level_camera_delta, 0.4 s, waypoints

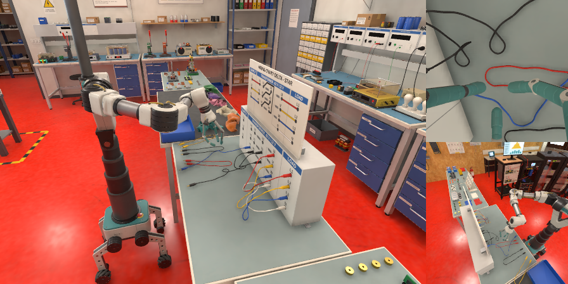R 19 658 1210, 31 95 1, -78 25 57, 34, tips 0 -24 199, 20 12 199, -21 12 199. Base. Camera 1619, -1 48 88, 100 1 0

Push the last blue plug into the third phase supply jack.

R445502495498596542499i501500500m499501500 B500500500
